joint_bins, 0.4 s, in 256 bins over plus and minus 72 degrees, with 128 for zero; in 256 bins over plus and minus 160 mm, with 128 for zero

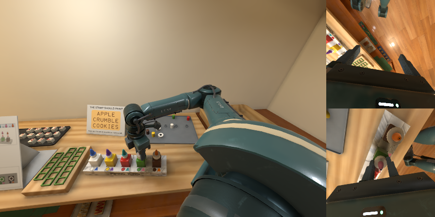R joints 84 60 -90 125 -96 87 165, 365 -224 102, 0 0 -100, -99 17 0, 32. L joints 115 48 -86 126 -63 98 -99, 316 156 280, 0 0 -100, 0 100 0, 110. Torso joints 389. Base. Head -48 31. Camera 90 -67 520, 57 -63 -52, -74 -67 0

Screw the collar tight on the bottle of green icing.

128 128 128 128 128 128 128 109 128 128 128 128 128 128 128 255 128 128 128 128 128 128
